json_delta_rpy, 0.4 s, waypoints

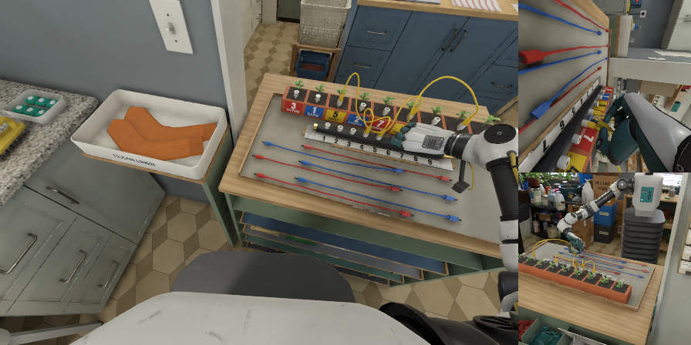R 548 -413 108, 80 3 -60, 1 100 5, 2, tips 18 35 106, 19 58 108, 7 46 61, -10 43 55, -22 42 50. Base. Head 3 57. Camera 68 -2 631, 53 3 -85, 6 -100 0

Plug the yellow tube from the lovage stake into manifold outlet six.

{"arm": {"position": {"x": 39.1, "y": -13.8, "z": -11.3}, "rotation": {"roll": -5.7, "pitch": -15.3, "yaw": 7.4}, "grip": 0.01, "thumb": {"thumb_x": 1.1, "thumb_y": 9.1, "thumb_z": -4.0}, "index": {"index_x": 1.9, "index_y": -10.0, "index_z": -6.1}, "middle": {"middle_x": 0.0, "middle_y": -0.1, "middle_z": -0.1}, "ring": {"ring_x": -0.2, "ring_y": -1.0, "ring_z": 0.6}, "little": {"little_x": 0.3, "little_y": -0.1, "little_z": -0.1}}}
